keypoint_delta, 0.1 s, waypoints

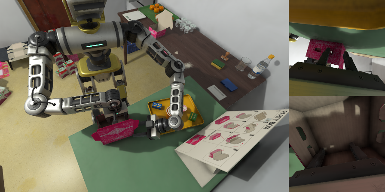R -98 717 332, 0 100 0, -93 0 -36, 80. L 4 691 261, -87 50 0, 0 0 -100, 43. Base. Camera 1570, 6 82 56, 100 -7 0

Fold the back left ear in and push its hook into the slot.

R500506500504500502496500499 L496503508505500487497500486 B500500500
